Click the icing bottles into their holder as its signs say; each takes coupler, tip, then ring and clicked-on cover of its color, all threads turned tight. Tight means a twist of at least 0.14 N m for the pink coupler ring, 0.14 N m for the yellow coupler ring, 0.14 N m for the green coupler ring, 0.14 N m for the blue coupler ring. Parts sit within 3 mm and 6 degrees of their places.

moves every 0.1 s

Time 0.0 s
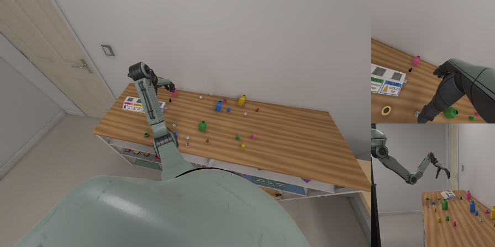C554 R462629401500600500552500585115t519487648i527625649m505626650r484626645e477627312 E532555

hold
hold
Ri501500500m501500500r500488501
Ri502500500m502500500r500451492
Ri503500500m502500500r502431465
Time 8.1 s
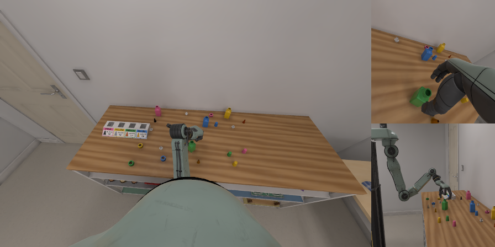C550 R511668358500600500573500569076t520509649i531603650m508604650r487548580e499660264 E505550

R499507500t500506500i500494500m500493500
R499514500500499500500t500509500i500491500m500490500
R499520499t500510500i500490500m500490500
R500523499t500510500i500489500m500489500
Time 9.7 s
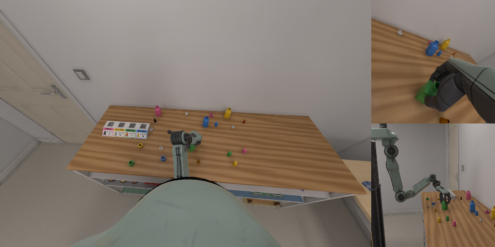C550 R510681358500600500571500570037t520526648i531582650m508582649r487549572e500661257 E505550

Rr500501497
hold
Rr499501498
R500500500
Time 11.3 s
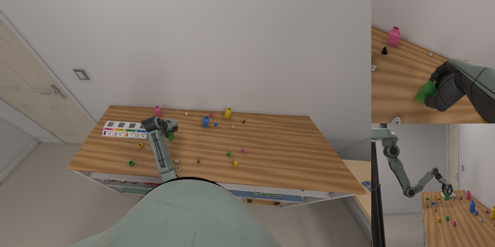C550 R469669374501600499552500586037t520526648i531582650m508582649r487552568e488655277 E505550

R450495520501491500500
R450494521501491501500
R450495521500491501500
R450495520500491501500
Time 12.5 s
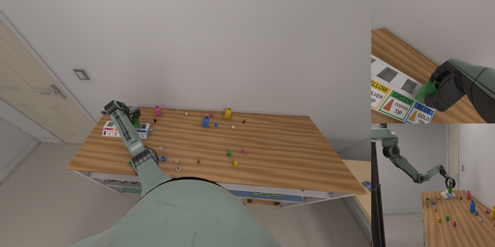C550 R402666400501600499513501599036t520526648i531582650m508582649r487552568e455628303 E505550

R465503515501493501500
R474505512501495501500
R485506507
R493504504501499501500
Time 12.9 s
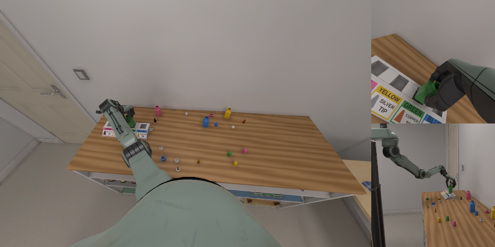C550 R392668404501600499507501600037t520526648i531582650m508582649r487552568e449618307 E505550

R498502502501499501500
hold
R502500500
hold
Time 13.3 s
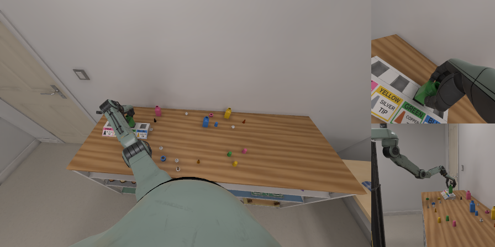C550 R392669404500600500506500600037t520525648i531582650m508582649r487552568e449618307 E505550

hold
R500499500
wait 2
R501501500t505537489i497482495m499483494
R501503500500501500500t505538488i497481495m499482494
R501506499t505539488
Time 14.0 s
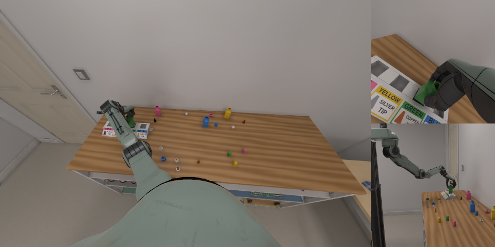C550 R392670404500600500507500600037t521526649i530583650m508582650r487552568e449618307 E505550

R500507499i498480494
R500510500500502500500
R500511500500504500500
R500513499500508501500
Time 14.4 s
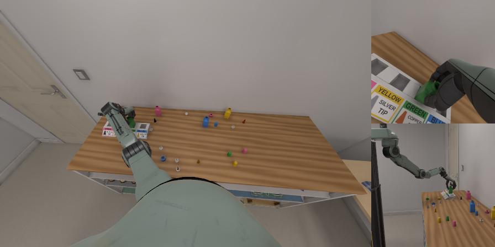C550 R392674404500600500510500600037t520526649i530582650m508582650r487552568e448618308 E505550

R500513499500510501500
R500513500500509500500
R500512500500507500500
R501511499500505500500
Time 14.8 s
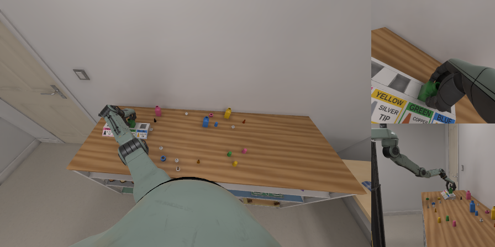C550 R391679405500600500521500598037t516526649i531581650m508583650r487552568e445614309 E505550

R501511499m499480492
R501512499
R501516499t512539488i498483495
R502519499499502499500
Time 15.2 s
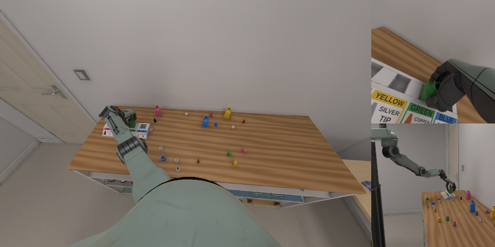C550 R391680406499600501523499597037t515526648i531581649m508583650r487552568e444612310 E505550

R502523499t508538488i498482495m499481493
R501526499
R502528498498502499500
R502529498
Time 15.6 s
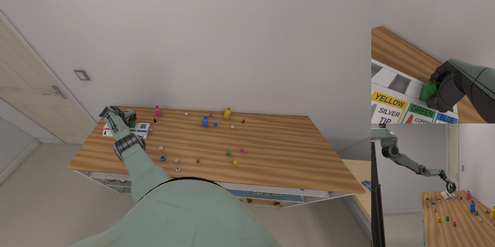C550 R390680407499600501524499597037t513525648i531579649m508582649r487552568e441608313 E505550

R502528498499501499500
R502526497499500499500
R502523497499499499500
R502518498499498499500
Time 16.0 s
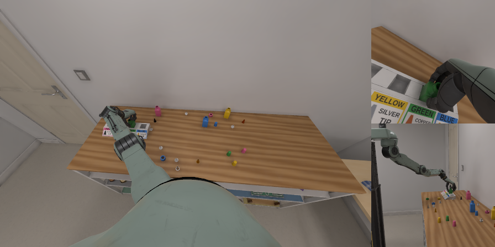C550 R390680406499600501524499597037t513524648i531579649m508582648r487552568e442609312 E505550

R502512498499497499500
R502507498499496499500
R501502498499496499500
R501499498
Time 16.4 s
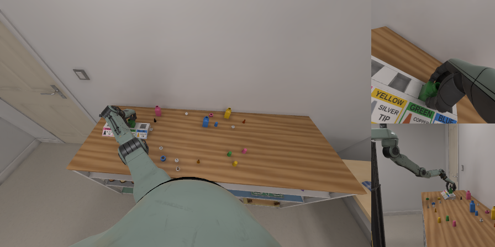C550 R391680405500600500519500598037t516524648i531580650m508582649r487552568e446614309 E505550

R501498498500498500500
hold
R501498499
Rt504538488
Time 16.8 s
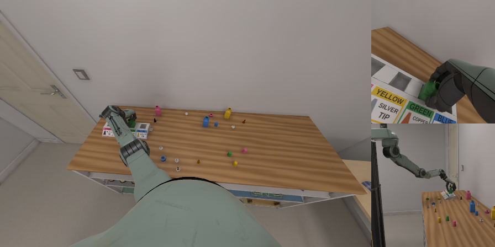C550 R392680404500600500517500598037t517525648i531581650m508582649r487552568e447616308 E505550

hold
Rt503530492i498486496m500486495
R501499499t501510499i499495499m500495499
Rt500499500i500501500m499500500
Rm499500500
Rm500500499
Rt500499500i500500499m500500499
Rt500497500i500502500m500502500
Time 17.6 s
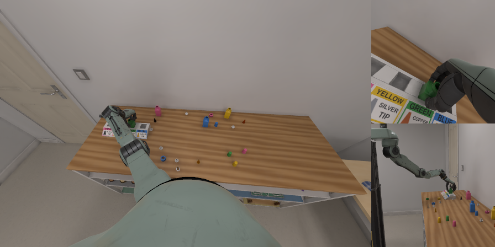C550 R392680404500600500517500598042t517523649i531584650m508585649r487552568e447616308 E505550

Rt501495500i500508500m500506500r500498503
Rt502494500i499512500m500511500r500497507
R500494500t502493500i500511500m500511500r500497508
R500487500t501492500i500510500m500510500r500499507
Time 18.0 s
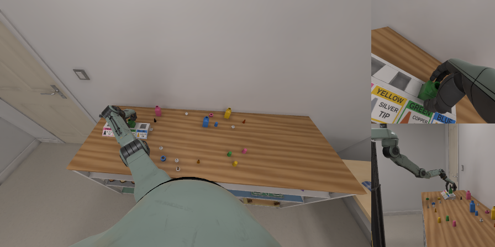C550 R392679404500600500517500598057t518517649i531594650m508594650r487549573e447616308 E505550

R501480500t501492500i500508500m500508500r500500505
R502476500r500500503
R506476500
R510479501r500500501
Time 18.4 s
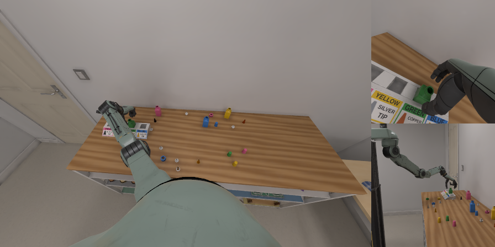C550 R393669404500600500517500598075t519509649i531603650m508603650r487548579e448617308 E505550

R517483501
R524486502
R530490502
R536492502
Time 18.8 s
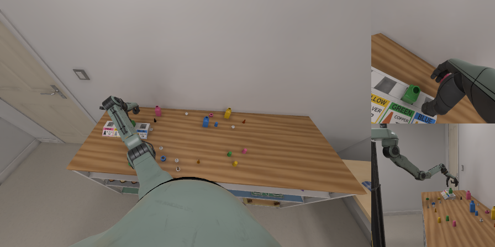C550 R403662405499600500517500598076t520508649i531603650m508603650r487549580e453623307 E505550

R543494502
R549496503
R552497503
R554498503
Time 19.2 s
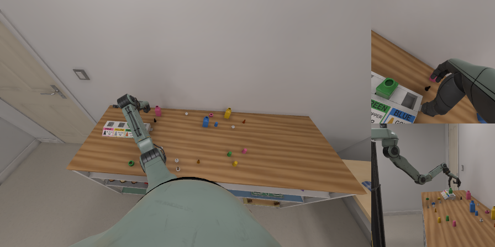C550 R424660406499600501517500598076t520508649i531603650m508603650r487549580e465631306 E505550

R554499503
R554500503
R555500503
R555500503
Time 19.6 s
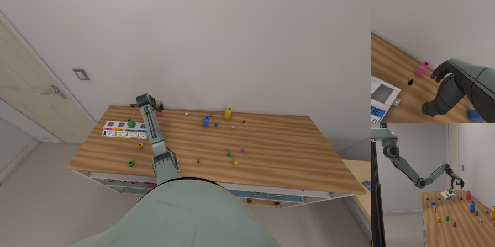C550 R448660408499600500517500598076t520508649i531603650m508603650r487549580e477637304 E505550

R554501503
R554501503500499499500
R554501503
R554501503
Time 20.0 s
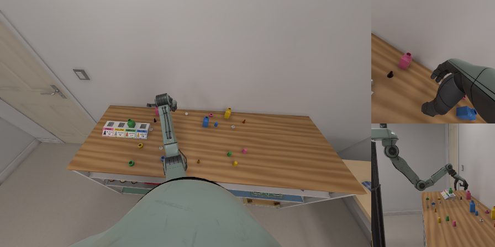C550 R472660410500600500516500599076t520508649i531603650m508603650r487549580e488641303 E505550

R554502503
R554502503
R554502503
R555502503
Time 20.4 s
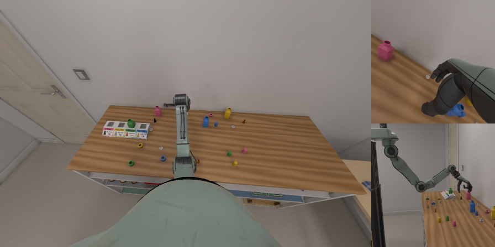C550 R496661411500600500516500599076t520508649i531603650m508603650r487549580e499642304 E505550

R555503503
R554503503
R550504503
R547504503500500500500
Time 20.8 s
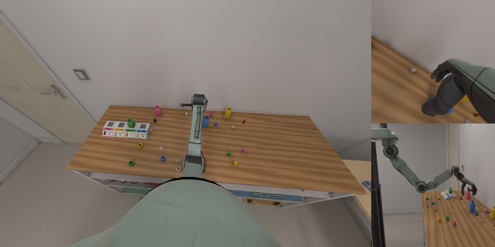C550 R520663413500600500516500599076t520508649i531603650m508603650r487549580e510641305 E505550

R540505502
R534505502
R528506501
R522508501
